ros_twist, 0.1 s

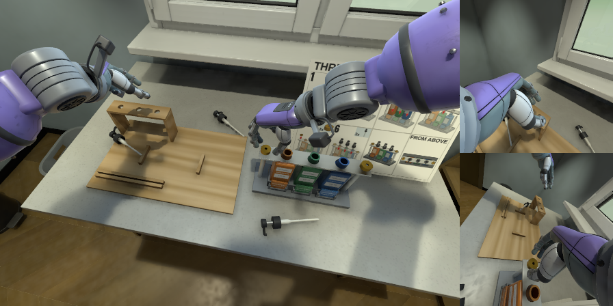R 463 -69 169, -1 0 -100, 55 84 0, 33, tips 15 23 124, 24 71 126, 6 70 125, -10 40 66. L 563 245 243, 44 -44 -78, -71 -71 0, 34, tips 15 -22 125, 24 -71 125, 7 -71 125, -10 -40 66. Base. Head 3 54. Camera 148 4 572, 58 3 -81, 5 -100 0

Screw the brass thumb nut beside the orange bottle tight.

right_twist: {linear: {x: 0.010, y: -0.007, z: 0.003}, angular: {x: -0.02, y: 0.00, z: 0.33}}
right_gripper: {position: 0.033}
right_thumb: {thumb_x: 0.000, thumb_y: 0.000, thumb_z: 0.000}
right_index: {index_x: 0.000, index_y: 0.000, index_z: 0.000}
right_middle: {middle_x: 0.000, middle_y: 0.000, middle_z: 0.000}
right_ring: {ring_x: 0.000, ring_y: 0.000, ring_z: 0.000}
left_twist: {linear: {x: 0.000, y: 0.000, z: 0.000}, angular: {x: 0.00, y: 0.00, z: 0.00}}
left_gripper: {position: 0.034}
left_thumb: {thumb_x: 0.000, thumb_y: 0.000, thumb_z: 0.000}
left_index: {index_x: 0.000, index_y: 0.000, index_z: 0.000}
left_middle: {middle_x: 0.000, middle_y: 0.000, middle_z: 0.000}
left_ring: {ring_x: 0.000, ring_y: 0.000, ring_z: 0.000}
cmd_vel: {linear: {x: 0.000, y: 0.000}, angular: {z: 0.00}}
head: {pan: 0.00, tilt: 0.00}
